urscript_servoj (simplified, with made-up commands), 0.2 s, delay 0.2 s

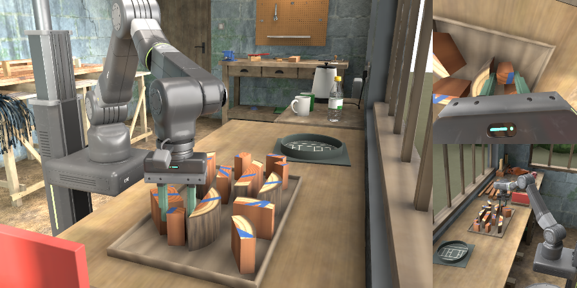R joints 36 57 49 0 74 -144, 559 -445 66, 0 0 -100, -95 -31 0, 39. Torso joints 399. Base. Camera 861 -1008 402, -35 89 -29, 93 37 0
servoj([0.6298, 0.9877, 0.8611, -0.0003, 1.2948, -2.5129])
rq_move(164)
set_torso([0.399])
set_base([0.000, 0.000, 0.0000])

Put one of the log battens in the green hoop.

servoj([0.6295, 0.9894, 0.8641, -0.0002, 1.2907, -2.5215])
rq_move(254)
